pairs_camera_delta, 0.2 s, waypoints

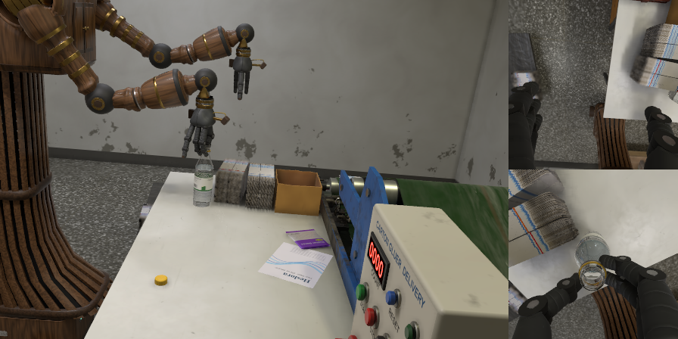R -173 -66 1603, -7 95 31, -42 26 -87, 18, tips 0 -19 145, 23 16 146, 0 17 146, -23 77 145. L -56 -311 1929, -8 94 32, 0 32 -95, 126, tips 0 76 145, 23 -74 147, 0 -74 147, -23 -74 147. Camera 662, 8 -94 -32

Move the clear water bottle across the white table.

R: position x=+0 y=+1 z=+0 rotation rx=+0.0 ry=+0.0 rz=+0.1 grip=+10 thumb thumb_x=+0 thumb_y=-9 thumb_z=+0 index index_x=+0 index_y=+9 index_z=+0 middle middle_x=+0 middle_y=+9 middle_z=+0 ring ring_x=+0 ring_y=+6 ring_z=-3 | L: position x=+1 y=+0 z=+0
